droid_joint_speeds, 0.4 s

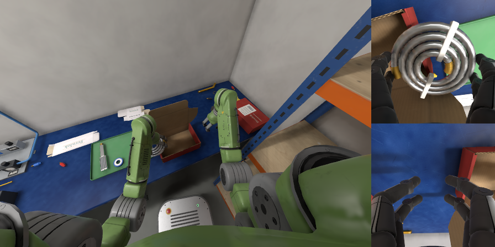R joints 7 -19 73 65 125 146 12, 500 -238 146, 13 3 -99, -24 97 0, 40, tips 18 -28 147, 18 28 147, -18 27 147, -18 -28 147. L joints -16 -21 54 89 114 147 42, 454 119 111, 18 6 -98, 2 100 7, 126, tips 19 76 145, 18 -74 146, -18 -76 145, -18 74 146. Torso joints 701. Base. Head -10 54. Camera 105 -12 759, 58 -10 -81, -17 -99 0

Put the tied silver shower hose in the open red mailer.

[0.00, 0.00, 0.00, 0.00, 0.00, 0.00, 0.00, 0.68, 0.000, 0.000, 0.000, 0.000, 0.000, 0.000, 0.000, 0.000, 0.000, 0.000, 0.000, 0.000, -0.45, 0.59, -0.20, -0.47, -0.08, 0.10, 0.38, 0.05, 0.000, 0.000, 0.000, 0.000, 0.000, 0.000, 0.000, 0.000, 0.000, 0.000, -0.002, -0.001, 0.000, 0.000, 0.000, 0.000, 0.00, 0.00]
